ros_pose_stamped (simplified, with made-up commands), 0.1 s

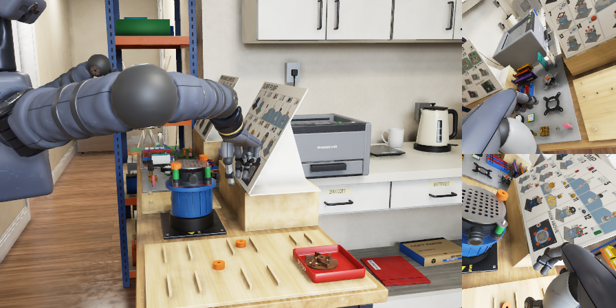R 506 -262 175, 3 3 -100, 84 54 4, 44, tips 15 18 124, 24 76 125, 6 76 125, -10 40 66, -22 39 59. L 471 305 240, 0 0 -100, -100 0 0, 96, tips 15 12 123, 21 -106 124, 4 -106 125, -13 -107 122, -28 -104 102. Base. Camera -62 -1149 446, 52 83 -20, 85 -53 -1
right_pose: {position: {x: 0.5063, y: -0.2618, z: 0.1745}, orientation: {x: 0.479, y: 0.877, z: 0.019, w: 0.008}}
right_gripper: {position: 0.0436}
right_thumb: {thumb_x: 0.0148, thumb_y: 0.0176, thumb_z: 0.1239}
right_index: {index_x: 0.0239, index_y: 0.0759, index_z: 0.1249}
right_middle: {middle_x: 0.0062, middle_y: 0.0765, middle_z: 0.1249}
right_ring: {ring_x: -0.0100, ring_y: 0.0404, ring_z: 0.0659}
right_little: {little_x: -0.0216, little_y: 0.0391, little_z: 0.0589}
left_pose: {position: {x: 0.4711, y: 0.3049, z: 0.2399}, orientation: {x: 0.707, y: -0.707, z: 0.000, w: 0.000}}
left_gripper: {position: 0.0960}
left_thumb: {thumb_x: 0.0151, thumb_y: 0.0120, thumb_z: 0.1231}
left_index: {index_x: 0.0211, index_y: -0.1057, index_z: 0.1242}
left_middle: {middle_x: 0.0040, middle_y: -0.1062, middle_z: 0.1253}
left_ring: {ring_x: -0.0125, ring_y: -0.1069, ring_z: 0.1215}
left_little: {little_x: -0.0281, little_y: -0.1044, little_z: 0.1022}
base: {forward: 0.0000, left: 0.0000, turn_left: 0.000}

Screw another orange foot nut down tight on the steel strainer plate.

right_pose: {position: {x: 0.5056, y: -0.2795, z: 0.1250}, orientation: {x: 0.356, y: 0.934, z: 0.018, w: 0.007}}
right_thumb: {thumb_x: 0.0150, thumb_y: 0.0173, thumb_z: 0.1238}
right_middle: {middle_x: 0.0062, middle_y: 0.0766, middle_z: 0.1249}
right_ring: {ring_x: -0.0099, ring_y: 0.0403, ring_z: 0.0658}
right_little: {little_x: -0.0212, little_y: 0.0391, little_z: 0.0587}
left_pose: {position: {x: 0.4715, y: 0.3049, z: 0.2399}, orientation: {x: 0.707, y: -0.707, z: 0.000, w: 0.000}}
base: {forward: 0.0000, left: 0.0002, turn_left: 0.000}
